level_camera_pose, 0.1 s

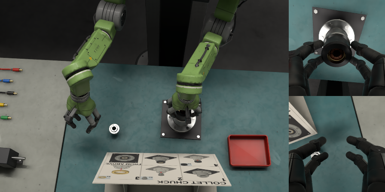R -257 1157 357, -10 94 -34, -94 3 34, 39, tips 18 -28 147, 18 27 147, -18 27 147, -18 -27 147. L 107 1204 420, 0 100 0, -100 0 -3, 52, tips 18 34 146, 18 -34 146, -18 -34 146, -18 34 146. Base. Camera 2175, -3 93 37, 100 3 0
R436789339490594466406503534039t500500500i500500500m500500500r500500500 L527801355500600500400500497052t500500500i500500500m500500500r500500500 B500500500

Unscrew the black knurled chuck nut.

Rt500500501 L527801355500600500400500497051t500499500i500502500m500501500r500499500
